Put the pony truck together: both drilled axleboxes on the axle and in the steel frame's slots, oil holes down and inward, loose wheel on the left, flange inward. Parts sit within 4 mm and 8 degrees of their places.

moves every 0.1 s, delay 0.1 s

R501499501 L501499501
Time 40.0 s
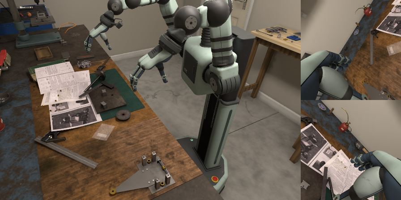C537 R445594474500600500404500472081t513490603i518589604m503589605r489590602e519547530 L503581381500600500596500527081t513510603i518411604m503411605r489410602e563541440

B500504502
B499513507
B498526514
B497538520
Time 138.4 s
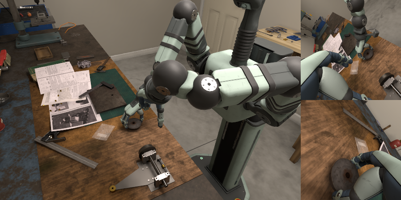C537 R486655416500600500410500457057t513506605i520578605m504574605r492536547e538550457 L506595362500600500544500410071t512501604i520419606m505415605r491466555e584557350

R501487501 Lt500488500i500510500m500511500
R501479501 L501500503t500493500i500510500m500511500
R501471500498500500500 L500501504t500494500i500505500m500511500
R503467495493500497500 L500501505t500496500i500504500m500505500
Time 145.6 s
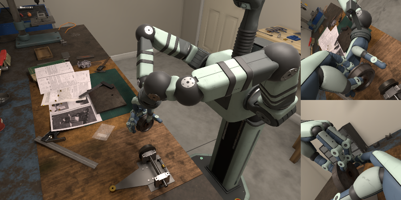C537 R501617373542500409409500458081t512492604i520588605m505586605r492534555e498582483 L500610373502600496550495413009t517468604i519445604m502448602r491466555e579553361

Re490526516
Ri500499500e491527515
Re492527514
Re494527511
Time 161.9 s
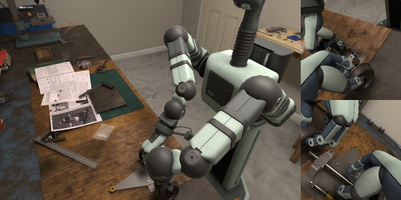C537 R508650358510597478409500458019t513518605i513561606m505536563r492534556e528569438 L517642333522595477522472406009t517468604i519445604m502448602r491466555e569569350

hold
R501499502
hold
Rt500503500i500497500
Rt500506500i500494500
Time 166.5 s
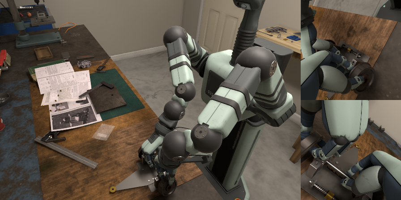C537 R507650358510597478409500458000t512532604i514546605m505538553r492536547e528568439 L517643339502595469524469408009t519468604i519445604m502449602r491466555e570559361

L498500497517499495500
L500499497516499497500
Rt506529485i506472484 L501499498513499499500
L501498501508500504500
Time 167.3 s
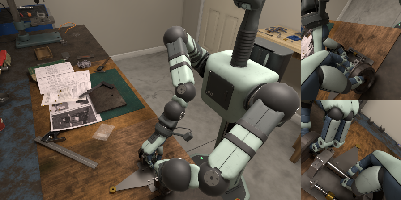C537 R507650358510597478409500458000t512532604i514546605m505538553r492536547e528568439 L517643338502600496524495403008t519468604i519445604m502449601r491466555e575569344

hold
hold
L503499503499500505500
Rt507529484 L505498502498500510500
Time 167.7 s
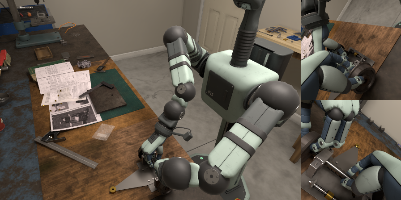C537 R507650358510597479409500458000t512532604i514546605m505538553r492536547e528568439 L517643338501600495524495403008t519468604i519445604m502450601r491466555e576567345

L505498503497504511500
L503498504497508509500
L499498504496508500500
L497498503497503491500
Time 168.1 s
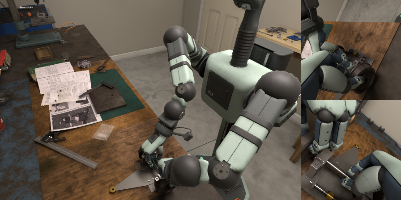C537 R508650358510597478409500458000t513532604i514546605m505538553r492536547e528568439 L518643338488599492518494402008t519468604i519445604m502449601r491466555e576564348

L497499502501496488500
L499499500505489490500
L500499499506486491500
L500499500504487492500
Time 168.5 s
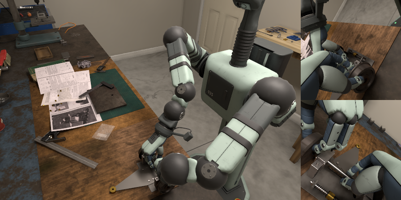C537 R508650358510597478409500458000t514532604i514546605m505538553r492536547e528568439 L517643338504600494525494403009t518468604i519445604m502449602r491466555e575569344

L501499501503492500500
L503499503502499508500
L504499503500505512500
L504499504498508511500
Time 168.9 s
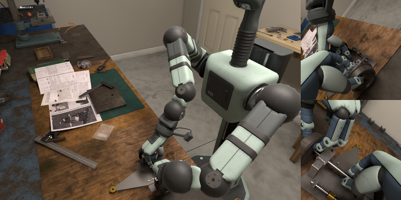C537 R508650358510597479409500458000t514533604i514546605m505538553r492536547e528568439 L517643338504600499533498406009t517468604i519445604m502448602r491466555e577569342

L501498504498507502500
L498498504498504494500
L498499503498501494500
hold
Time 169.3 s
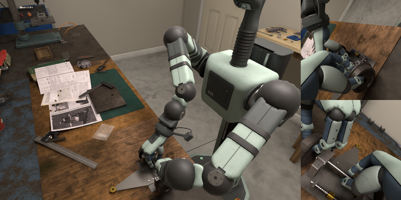C537 R508650358510597478409500458000t514532604i514546605m505538553r492536547e528568439 L517643338501600496524496403009t518468604i519445604m502448602r491466555e575568344

L501498502
hold
hold
L500499504500501500500
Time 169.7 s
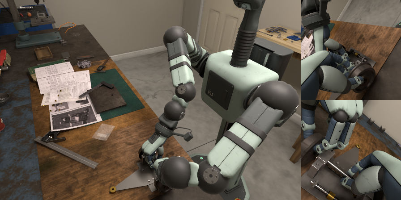C537 R508650358510597478409500458000t514533604i514546605m505538553r492536547e528568439 L517643338502600496524495403009t518468604i519445604m502448602r491466555e575568344

L499499506
L498499507
L498498507
hold
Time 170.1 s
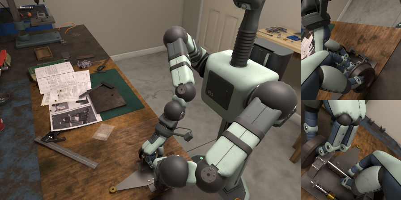C537 R508650358510597479409500458000t513533604i514546605m505538553r492536547e528568439 L516643340502600496524495403009t518468604i519445604m502449602r491466555e574568345

hold
hold
L500499505
L499499506
L499498507
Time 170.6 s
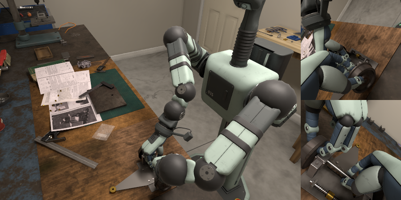C537 R508650358510597479409500458000t513533604i514546605m505538553r492536547e528568439 L515643340502600495524495403009t518469604i519445604m502449601r491466555e574568345

L499498507
Rt507528485 L499498506
hold
L500499505
hold
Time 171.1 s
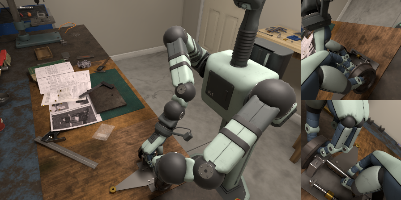C537 R507650359510597479409500458000t513532604i514546605m505538553r492536547e528568439 L515643341502600495524495403009t518469605i519446604m502450601r491466555e574568345

hold
L499499506
L499498507
L499499508
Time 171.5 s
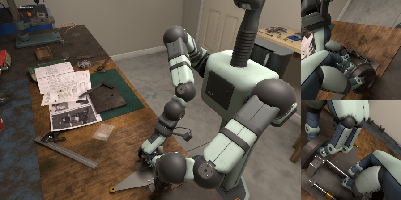C537 R507650359510597479409500458000t513532604i514546605m505538553r492536547e528568439 L515643341502600495524495403009t518470605i519447604m502450601r491466555e574568346

L499500508
hold
L499499506
hold
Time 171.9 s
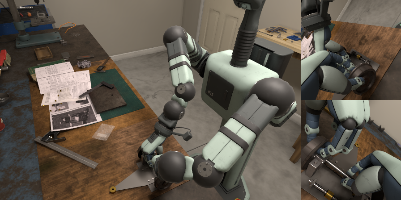C537 R507650359510597479409500458000t512533604i514546605m505538553r492536547e528568439 L515643342502600495524495403009t518470605i519447604m502451601r491466555e574568346

L499499506
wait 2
Rt509528485 L500499504
L501499503
L502499501
R504496497 L502500500
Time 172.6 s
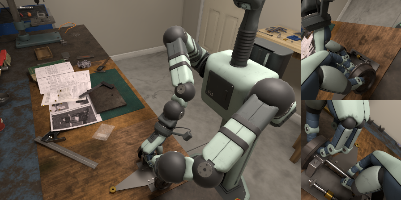C537 R507650359510597479409500458000t513532604i514546605m505538553r492536547e528568439 L515643341502600495524495403009t518470605i519447604m502451601r491466555e574568346

R504496497 L503500499
R504497497 L503500500
R504497498 L503499501
L502499501
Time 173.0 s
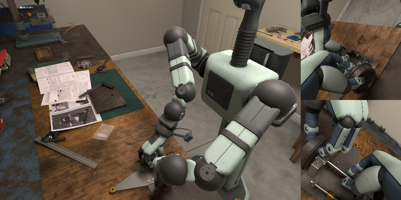C537 R508651358510597479409500458000t513533604i514546605m505538553r492536547e528569438 L516644340502600495524495403009t518470605i519447604m502450601r491466555e574568345

R503496499
hold
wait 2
R502497500t504515494i503485494 L502499502
R502498499t500499500i500499500 L502500501
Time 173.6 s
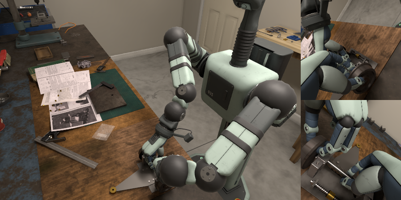C537 R508651358510597479409500458000t514532604i514546605m505538553r492536547e529569438 L516644340502600496524495403009t518470605i519447604m502450601r491466555e574568345

Ri499500500
R502498500i497500499 L501500501
R502498502t501501499i499500499 L501500502
R501498503t501501499
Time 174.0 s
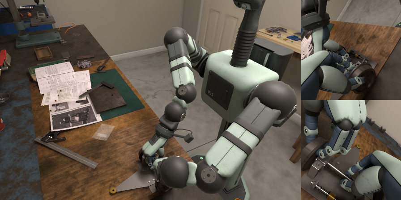C537 R508651357510597478409500458002t513529604i514549606m505538553r492536547e529569438 L516644339502600496523495403009t518469605i519446604m502450601r491466555e574569344

R501494503t501497499i500503499m500500501
R501490502t500492500i499507499m500500502r500499504 L501499502
R500483502t499487500i499511498m500499506
R500480502t499487501i499513499m500499504r500499504
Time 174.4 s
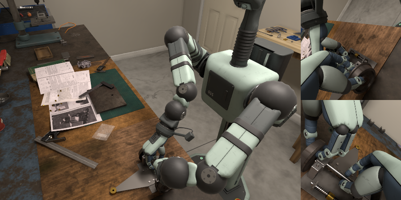C537 R508648357510597478409500458009t513525604i513554605m505538554r492535549e529567439 L516644339502600496524495403009t518469605i519446604m502450601r491466555e574569344

R500485502t500492500i500508500m500499506r500499505
Rm500500505
Rt500499500i500500501r500499504
Rr500500502
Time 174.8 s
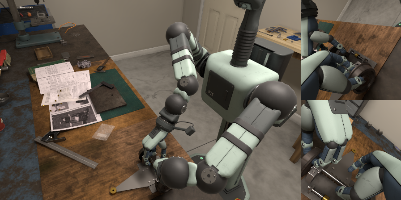C537 R508643357510597478409500458023t513515604i513564605m505537561r492534554e530565440 L516644339502600496523495403009t518469605i519446604m502450601r491466555e574569344

Lt499477490i499510497m501507497
R501496501 Lt499492498i500503499m500503499
R501492502 Lt500501500i500499500m500499500
R500486503
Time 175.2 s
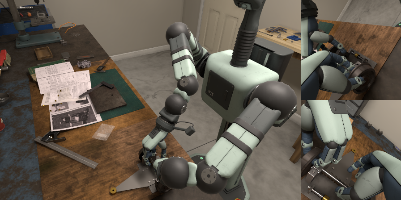C537 R508643357510597478409500458023t513514604i512564605m505537562r492534555e530565440 L516644339502600496523495403010t518470605i519446604m502450601r491466555e574569344

R499480506 L500498502i500499500m500499500
R497474509 L500493502t500500499i500499500m500499500
R495472513 L501486501t500502499i500497500m500497500
R494474514 L502473500t498508499i500493500m500492501
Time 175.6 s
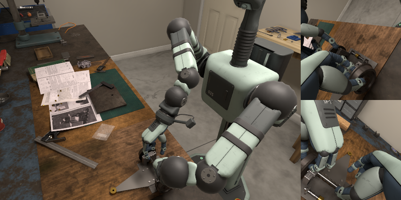C537 R507633359510597478409500458023t513514604i512564605m505537562r492534555e531560446 L516643339502600496524496403014t519473605i519444604m502448601r491466555e575568344

R495478513 L504463498t496515500i501489501m501486503
R497485509 L506459492t495513500i501489501m502486503
R499491505 L506462488i501494500m503491502
R499495503 L505471489i500498500
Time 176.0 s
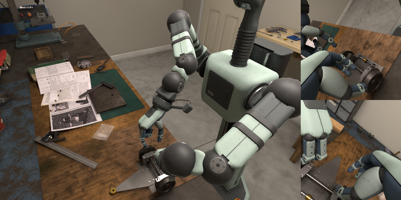C537 R505626364510597478409500458023t513514604i512564605m505537562r492534555e532557450 L518627337501600496524495403039t515485604i520433605m503434604r491466555e582567340

L504482493t499501500i500501500m502500501
L502491498t499500500i500502500m501501500
L501497502i500503500m500502500
Li500502500m500502500
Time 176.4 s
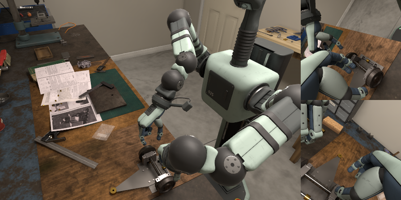C537 R505625364510597478409500458023t513514604i512564605m505537562r492534555e532557451 L519621334501600496524496403041t513487604i520433605m505433605r491466555e584568339

hold
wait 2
L501500501
L501501501
hold
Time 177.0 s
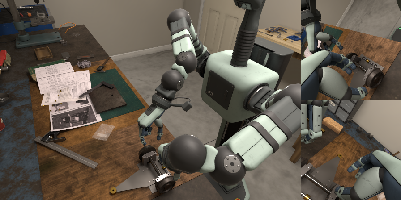C537 R505625364510597478409500458023t513514604i512564605m505537562r492534555e532557451 L519621334502600496524496403040t513487604i520435605m505435605r491466555e584568339

L501500502
hold
hold
hold
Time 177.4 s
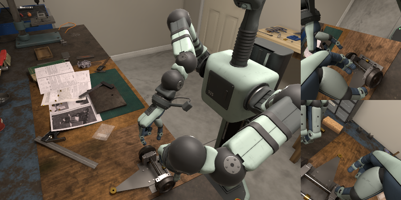C537 R505625364510597478409500458023t513514604i512564605m505537562r492534555e532557451 L519622334502600496524496403040t513487604i520435605m505435605r491466555e584568339

hold
hold
hold
hold
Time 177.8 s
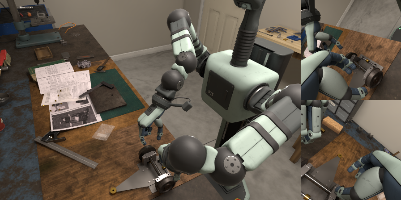C537 R505625364510597478409500458023t513514604i512564605m505537562r492534555e532557451 L519621334502600496524496403040t513487604i520435605m505435605r491466555e584568339

hold
hold
hold
hold
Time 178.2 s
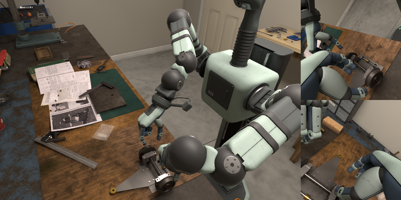C537 R505625364510597478409500458023t513514604i512564605m505537562r492534555e532557451 L519621334502600496524496403040t513487604i520435605m505435605r491466555e584568339

done
